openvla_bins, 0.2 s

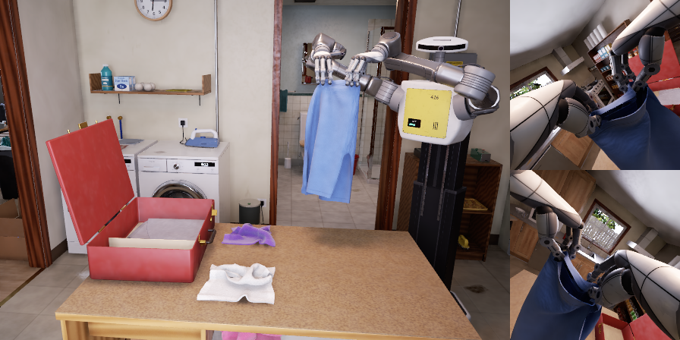R 274 -341 1556, -3 99 -12, -19 -12 -98, 0, tips 18 49 132, 33 61 135, 7 64 137, -12 56 131. L 365 -322 1493, -34 94 5, 72 22 66, 0, tips 19 -53 130, 27 -65 136, 7 -64 136, -11 -57 132. Base. Camera 729, 1 -96 -27

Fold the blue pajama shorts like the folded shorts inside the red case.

128 128 128 128 128 128 0 128 128 128 128 127 128 128 128 128 128 128 128 129 128 127 128 128 128 0 128 128 128 128 128 128 128 128 128 128 128 128 128 128 128
